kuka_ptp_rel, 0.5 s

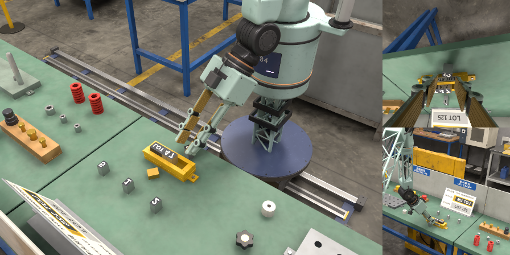R joints -18 41 132 44 -34 -8, 761 100 61, 59 -22 -78, 34 94 0, 44. Torso joints 147. Camera 1288 555 735, -57 -48 -67, -63 78 -3

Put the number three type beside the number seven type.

PTP_REL {A1 -0.04, A2 0.81, A3 0.03, A4 -0.74, A5 -0.59, A6 0.97}
GRIP(36.5)
